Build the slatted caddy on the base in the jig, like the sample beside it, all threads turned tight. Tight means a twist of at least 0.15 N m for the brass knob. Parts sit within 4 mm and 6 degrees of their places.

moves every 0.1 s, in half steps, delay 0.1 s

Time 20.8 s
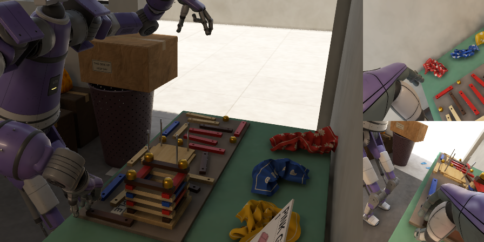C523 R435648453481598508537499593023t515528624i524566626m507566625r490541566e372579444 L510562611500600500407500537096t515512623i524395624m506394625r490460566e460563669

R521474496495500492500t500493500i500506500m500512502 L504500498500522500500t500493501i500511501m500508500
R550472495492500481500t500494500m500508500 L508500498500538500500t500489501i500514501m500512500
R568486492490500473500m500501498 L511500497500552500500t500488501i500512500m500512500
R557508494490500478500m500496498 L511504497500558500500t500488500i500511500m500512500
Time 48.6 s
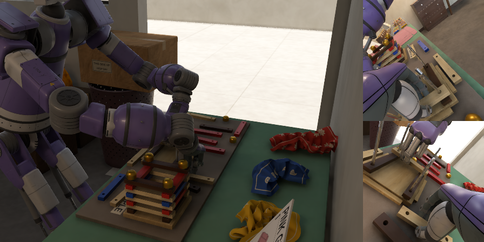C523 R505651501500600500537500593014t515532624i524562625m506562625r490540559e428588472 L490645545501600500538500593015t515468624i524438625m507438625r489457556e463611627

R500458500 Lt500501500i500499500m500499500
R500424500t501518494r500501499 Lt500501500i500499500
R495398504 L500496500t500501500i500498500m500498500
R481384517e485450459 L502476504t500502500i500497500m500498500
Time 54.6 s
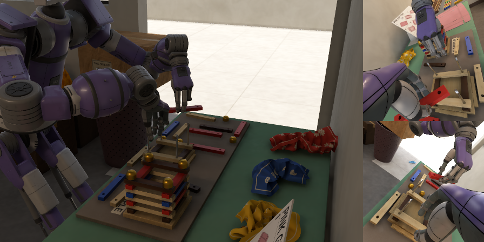C523 R478620510500600500537500593027t514525624i524568625m506568625r490541563e409577452 L496617552500600501471500596015t515467624i524438625m507438625r490457556e467603636

R486454438r500499502 L454500456500440500500
R492474455 L454500456500438500500
R495490476 L454500456500440500500
L455500459500440500500
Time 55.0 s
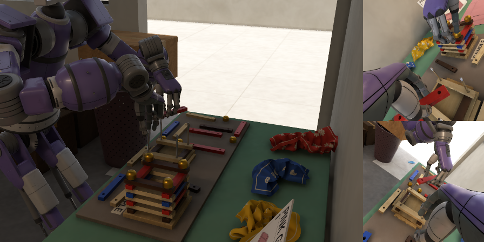C523 R475612498500600501538500593027t514525624i524568625m506568625r490540566e402572447 L486617543500600500432500574015t515467624i524438625m507438625r490457556e466609626

L459500464500446500500
L467496466500458500500e515488437
L473504475500466500500e550446471
L485516486500476500500e544450496
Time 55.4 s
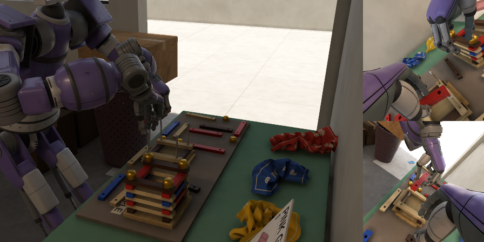C523 R475611498500600500538500593027t514525624i524568625m506568625r490540566e401571447 L478616535500600500411500545015t515467624i524438625m507438625r490457556e466612609

L493522496500488500500
L497512498500496500500
hold
hold
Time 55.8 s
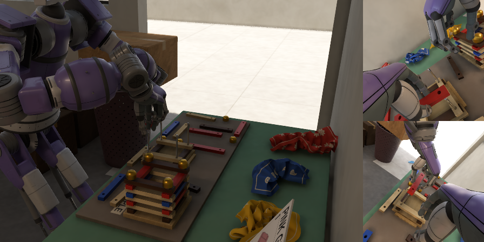C523 R475612498500600500538500593027t514525624i524568625m506568625r490540566e401571447 L476620534501600500407501537015t515467624i524438625m507438625r490457556e471606608

hold
L500502500
L500504500500498500500
L500506500
L498510499
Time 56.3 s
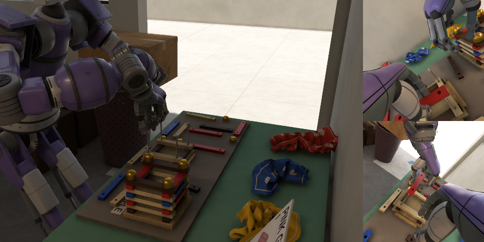C523 R475612498500600500538500593027t514525624i524568625m506568625r490540566e401571447 L476620534500600500407500536015t515467624i524438625m507438625r490457556e471606608

L500512500
L500512500
L500510500
L500510500
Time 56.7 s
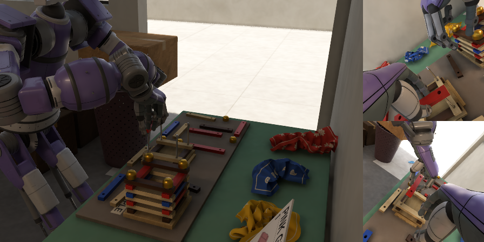C523 R475612498500600500538500593027t514525624i524568625m506568625r490540566e401571447 L476623534500600500407500536015t515467624i524438625m507438625r490457556e470607609

L500512500
L500512500
L500512500
L500510500
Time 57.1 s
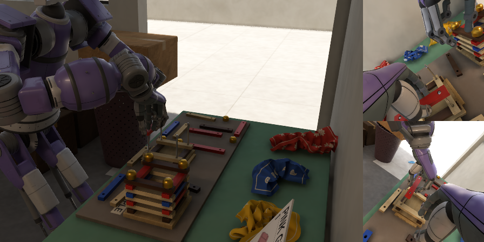C523 R475612498500600500538500593027t514525624i524568625m506568625r490540566e401571447 L476625534500600500407500536015t515467624i524438625m507438625r490457556e469608610

L500508500
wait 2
L500500500
hold
L500512500
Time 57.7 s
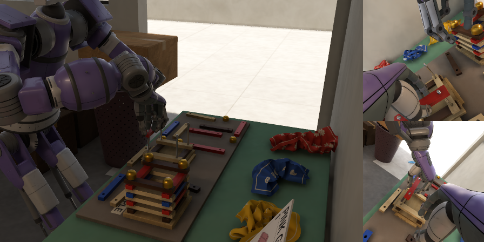C523 R475612498500600500538500593027t514525624i524568625m506568625r490540566e401571447 L476627534500600500407500536015t515467624i524438625m507438625r490457556e468609610

L500534500
L500552500
L500564500e485514521
L500558500
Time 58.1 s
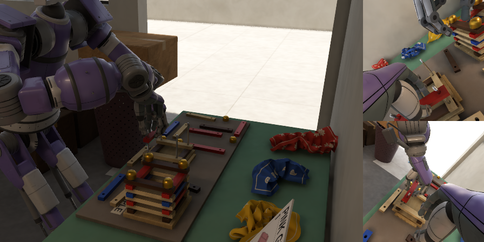C523 R475612498500600500538500593027t514525624i524568625m506568625r490540566e401571447 L476633534500600500407500536015t515467624i524438625m507438625r490457556e466611612

L500538500
L499520502
Lt502482494m499511495
L500502500
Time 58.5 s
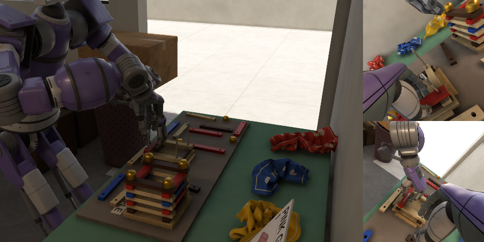C523 R475612498500600500538500593027t514525624i524568625m506568625r490540566e401571447 L476642534500600500407500536015t515467624i524438625m507438625r490457556e464613615

hold
hold
R512500514 Lt501489497i499506498m500506498
R529500534 L500498500t500499500i500501500m500501500
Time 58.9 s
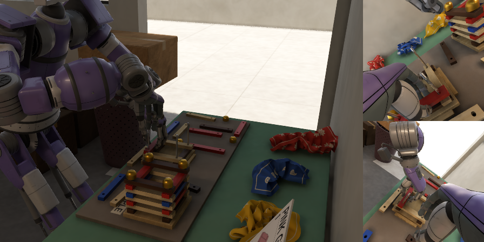C523 R475612498500600500538500593027t514525624i524568625m506568625r490540566e401571447 L476642534500600500407500536015t515468624i524438625m506438625r490457556e464613615

R550500560 Lt500501500i500499500m500499500
R567500579e582500542 L502496501t500501500i500498500m500498500
R574500591e591496554 L502478504t500501500i500498500m500498500
R577500593e589498565 L504454509t500502500i500497500m500497500
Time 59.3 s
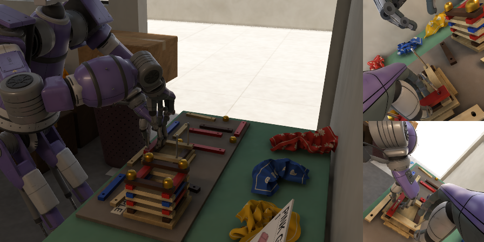C523 R485612509499600501538500593027t514525624i524568625m506568625r490540566e414572453 L476642534500600500407500536019t515470624i524437625m507436625r490457556e464613615

R580502596e588498576 L515426530t500504500i500496500m500496500r500501503
R580510596 L527412556r500501505
R577532593 L540422585r500501505
R570556581499500497500 L548452603501500503500r500501506
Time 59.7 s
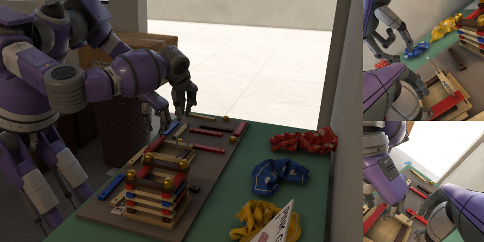C523 R502613530499600500538500593027t514525624i524568625m506568625r490540566e433572469 L479627540501600500407501536026t515473624i524433625m507432625r490458558e468607619

R560576571 L552478612t500501500r500501505e489452628
R551590563 L552502615r500501504e470444640
R538604546 L549532609
R525606529 L547560598
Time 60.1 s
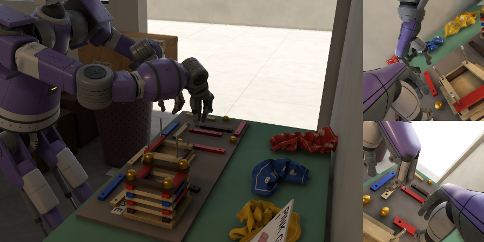C523 R515628546499600500538500593027t514525624i524568625m506568625r490540566e444578489 L490622564500600500407500536028t515474624i524432625m507432625r490459565e466597645

R512588512 L538588576
R503560502 L526602555501502498500
R501530498 L511588528
L504562509
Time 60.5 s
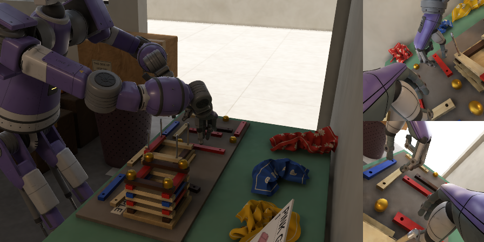C523 R518645550500600500538500593027t514525624i524568625m506568625r490540566e445586500 L498638581500600500407499537028t515475624i524432625m507432625r490460566e455591663

L500532500
hold
hold
hold
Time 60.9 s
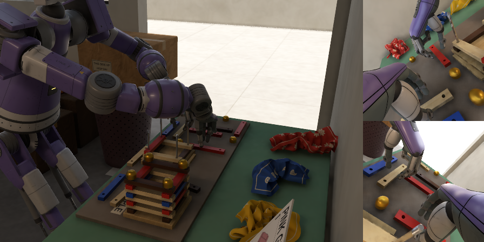C523 R519647550500600500538500593027t514525624i524568625m506568625r490540566e445586501 L498647582500600501407500537028t515475624i524432625m507432625r490460566e452593663

R500512500e502496501
R500522500e504498505 L500500500
R500522500e503500507
R500516500
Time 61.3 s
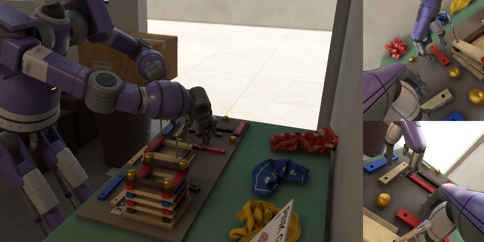C523 R519650550500600500538500593027t514525624i524568625m506568625r490540566e445586501 L498647582500600501407500537028t515475624i524432625m507432625r490460566e452593663

hold
R500504500
hold
hold
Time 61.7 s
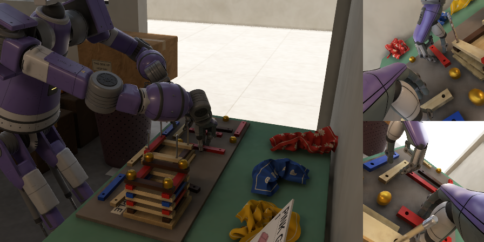C523 R519651550500600500538500593027t514525624i524568625m506568625r490540566e445586502 L498647582500600501407500537028t515475624i524432625m507432625r490460566e452593663

Rt501503500i500497500m500497500
R500502500t501505500i500495500m500495500
Rt500505500i500495500m500495500
Rt500505500i500495500m500495500
Rt500504500i500495500m500495500
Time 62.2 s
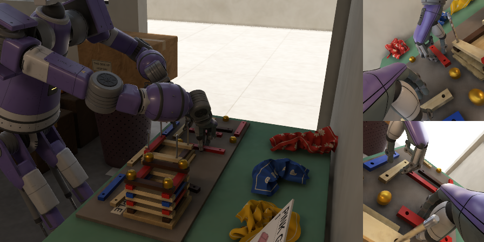C523 R519652550500600500538500593018t515530625i524563626m506563625r490540566e445586502 L498647582500600501407500537028t515475624i524432625m507432625r490460566e452593663

R500496500t501504499i500498499m500498499
R500482500t501512496i499495498m500496497r500500498
R499460497500502500500t502519493i498493497m499493496r500500497
R496426495500510500500t502519493i498491497m499492496
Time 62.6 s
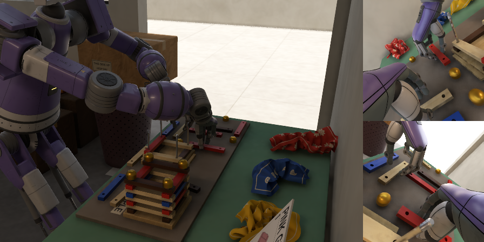C523 R519649550500600500538500593016t515531624i524562625m507562625r490540565e445586501 L498647582500600501407500537028t515475624i524432625m507432625r490460566e452593663

R492400490500522500500t502519494i498490497m499490497r500500497e495450430
R486386485500536500500t502518494r500500497e490434419
R481392482501548503500
R480412479502554501500m500491496r500500497
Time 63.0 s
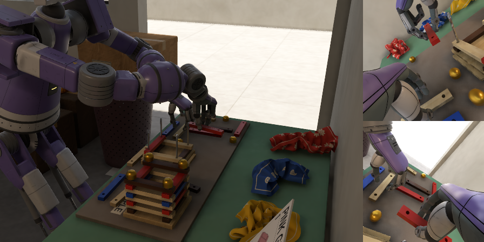C523 R517628547501600499556500583015t515532624i523562625m506562625r490540561e444576488 L498647582500600500407500537028t515475624i524432625m507432625r490460566e452593663

R478442478502556501500
R478470478502558501500
R480490479502558501500t501518494r500501498
R478498478502558501500
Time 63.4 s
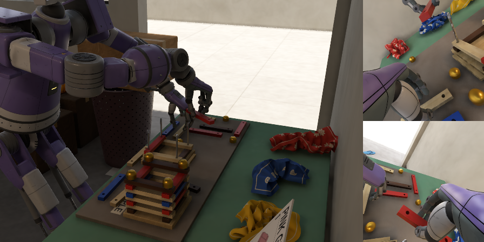C523 R512617542500600500584500554014t515532624i523562625m506561625r490540559e440566476 L498647582500600500407500537028t515475624i524432625m507432625r490460566e452593663

R478500478500558500500
R478500478500558500500r500501498e497494493
R480500479500558500500
R479500476500558500500
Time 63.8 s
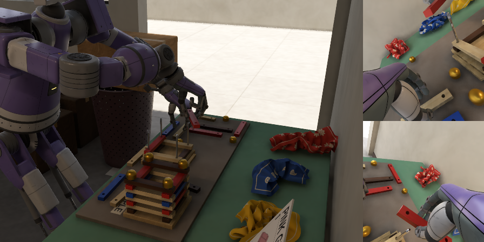C523 R507617537500600500599500514014t515532624i523562625m506562625r490542556e437565473 L498647582500600501407500537028t515475624i524432625m507432625r490460566e452593663

R480500479502556501500
R482500480501552503500
R482502483499546502500e509498512
R488512488500532500500
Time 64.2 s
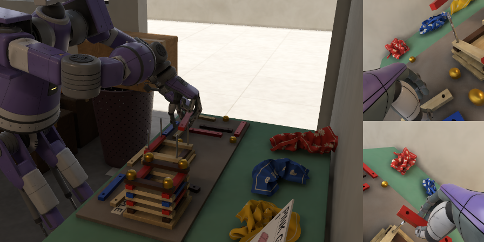C523 R503617532500600501597500474014t515532624i523562625m506562625r490542556e438566474 L498647582500600501407500537028t515475624i524432625m507432625r490460566e452593663

R494520494500516500500
R497516498
R500506500
hold
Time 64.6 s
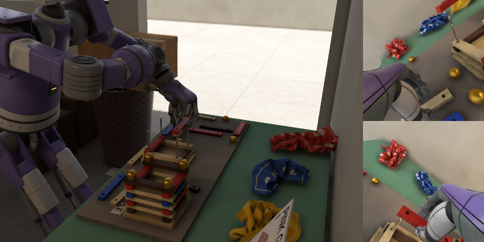C523 R502620531500600500593500463014t515532624i523562625m506562625r490542556e439567475 L498647582500600501407500537028t515475624i524432625m507432625r490460566e452593663

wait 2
R497502501500498500500 L500504500
R497506501500496500500 L500508500
R497508501 L500512500
R500510500500498500500 L500512500
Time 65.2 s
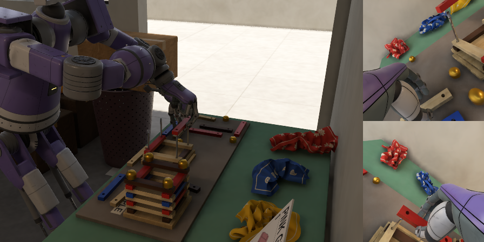C523 R502620531500600500594500465014t515532624i523562625m506562625r490542556e438568475 L498648582500600501407500537028t515475624i524432625m507432625r490460566e452593663

R500512500 L500510500
R500512500 L500510500
R500510500 L500510500
R500512500 L498510499
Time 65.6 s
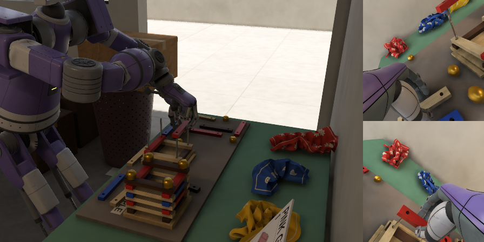C523 R502623531500600500594500466014t515532624i523562625m506562625r490542556e438569475 L498650582500600501407500537028t515475624i524432625m507432625r490460566e452594663

R500512500 L498506499
R500512500
R500510500
R500510500
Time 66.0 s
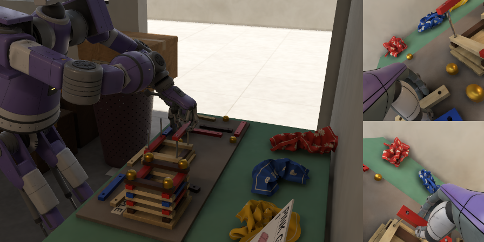C523 R502625531500600500594500466014t515532624i523562625m506562625r490542556e438571475 L498651582500600501407500537028t515475624i524432625m507432625r490460566e451595663

hold
R500504500
Rt500518494i499490497r500501500
hold
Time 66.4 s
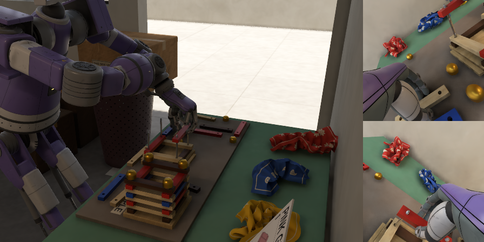C523 R502627531500600500594500466014t515532624i523562625m506562625r490542556e438571475 L498651582500600501407500537028t515475624i524432625m507432625r490460566e451595663

R500504500 Lt500497500i500503500m500503500
R499524502 L500502500t500495500i500505500m500505500
R499546502e499518506 Lt500495500i500505500m500505500
R500562500 L500502500t500495500i499505500m500506500
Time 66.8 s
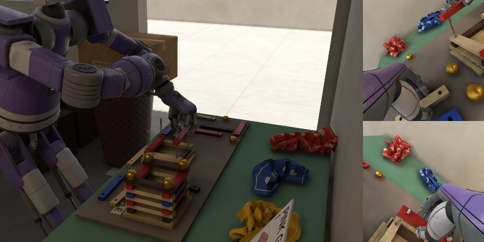C523 R502631531500600500594500466014t515532624i523562625m506562625r490543556e438574476 L498651582500600501407500537020t515471624i524436625m507436626r490460566e451595663

R500564500 Lt500496500i499505500m500505500
R498548499 Lt500496499i499502499m500502499
R498526499 Lt501489496i499505498m499504497r500500498
R500512500 Lt502481493i499508497m499507496r500500497
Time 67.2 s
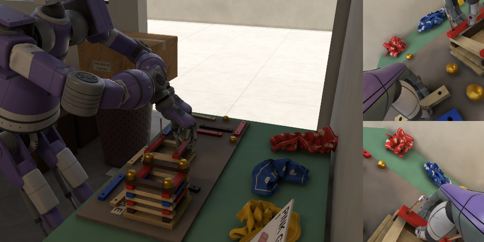C523 R502642531500600500594500466014t515532624i523562625m506562625r490543556e437579477 L498651582500600501407500537017t515469624i523438625m507438625r490460565e451595663

R500504500 Lt502480493i499509497m499509496
Li499510497r500500497
Lt502482494r500500497
Rt500513496i499493498m499493497 L500498500
Rt500505499i500497499m500497499 L500482500r500500497
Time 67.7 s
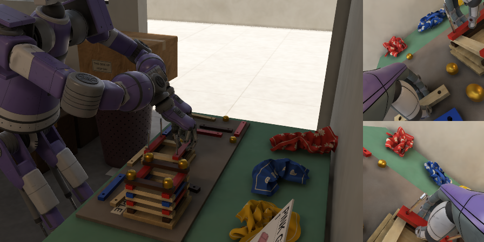C523 R502642531500600500594500466014t515532624i523562625m506562625r490543556e437579477 L498652582500600501407500537015t515468624i524438625m506438625r490460561e451595663

R500498500t500499500i500501500m500501500 L501458498e512478507
Rt500499500i500501500 L498426492499510502500
R500496500t500499500i500502500m500502500 L497400482499522502500r500499498
R498480499t500498500i500502500m500502500 L494388471500536500500
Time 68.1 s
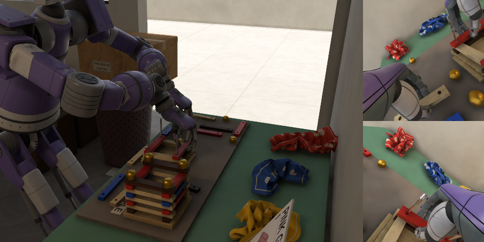C523 R502642531500600500594500466018t515530624i524563626m506563625r490543556e437579477 L498643581500600500408500539015t515468624i524438625m506438625r490460558e454591664

R495460497t500496500i500505500m500505500r500499502 L492390463500546500500
R483432485t500496500r500499505e495458474 L491414457500554500500r500499499
R465408472r500497506e484444456 L491442453500558500500
R447406457r500498507e468446441 L491470453499556502500
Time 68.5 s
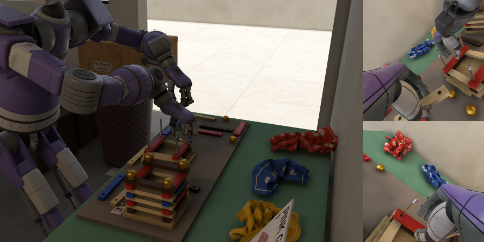C523 R500633530500600500594500466026t515527624i524567626m506567625r490542558e436575474 L497621574500600500426500567015t515468624i524438625m506438625r490458557e460583662

R432418446r500499505 L490490454499556502500
R421438434r500500504 L488498453500558500500
R412462429499498502500 L490502454500558500500
R405482425e403482428 L491502453500558500500
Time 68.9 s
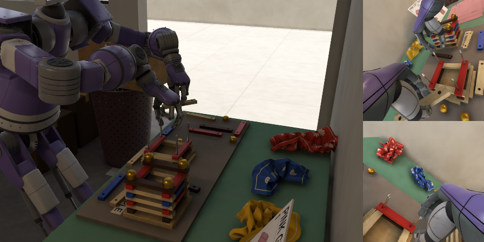C523 R484615517501600500594500466028t515526624i524569626m506568626r490540565e422565457 L494617562500600500464500593015t515468624i524438625m506438625r490458556e467586654

R403502421500500504500e390486434 L491500453500558500500
R408526424500500507500 L490500454500556500500
R412548429502500508500 L490500454498556499500
R420572438 L491502457498554499500
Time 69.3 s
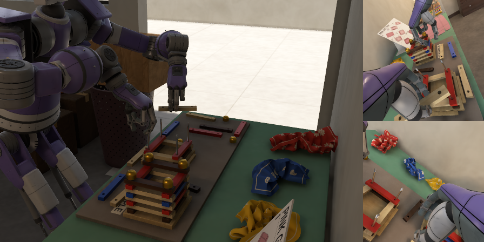C523 R467616503499600500594501466028t515525624i524569626m506568626r490540566e404563446 L492617554500600500501500600015t515468624i524438625m506438625r490458556e472587645

R434588447 L492502463500548500500
R453600462500498500500 L495512476500530500500
R468602476499498497500e458530500 L498520487500516500500
R481584489499500495500e482526503 L498516496
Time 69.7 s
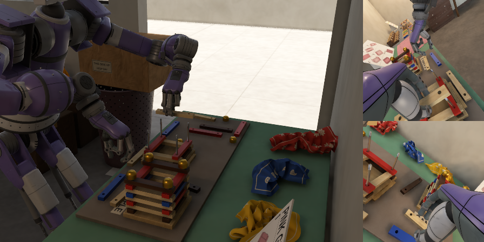C523 R453634492497600501594504467028t515525624i524569626m506568626r490540566e383569442 L491618546500600500534500594015t515468624i524438625m506438625r490458556e476589634

R493556496499500495500 L500506500
R500526500
R499508502498500499500 Lt501482494r500499499
hold
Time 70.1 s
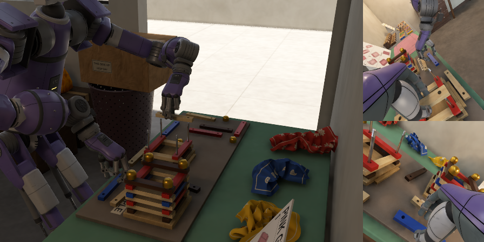C523 R450647490499600500594501467028t515525624i524569626m506568626r490540566e380574443 L490620545500600500536500593015t515468624i524438625m506438625r490458556e476590633

R500500500
hold
L498502499
L498506499
